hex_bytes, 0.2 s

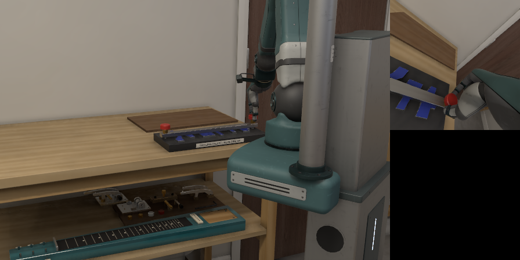R 202 384 1616, 0 100 1, -6 -1 100, 16, tips 15 23 125, 15 65 126, 6 44 70. Base. Camera 454, 0 26 97, 100 -1 0

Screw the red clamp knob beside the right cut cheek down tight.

800800800800800800CA97FF74E81D7E18AA818800800800800800800
